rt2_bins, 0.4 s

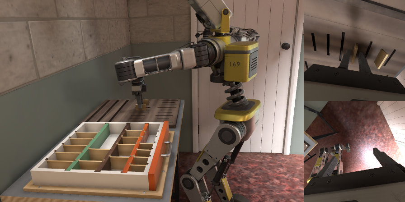R 270 -395 210, 0 0 -100, 0 -100 0, 110. L 396 191 28, -5 -2 -100, 44 -90 0, 26. Base. Camera -431 1212 455, 57 -77 -30, -82 -58 -6

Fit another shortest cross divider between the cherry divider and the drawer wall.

0 128 128 128 128 128 128 0 128 128 125 128 128 128 195 128 128 128
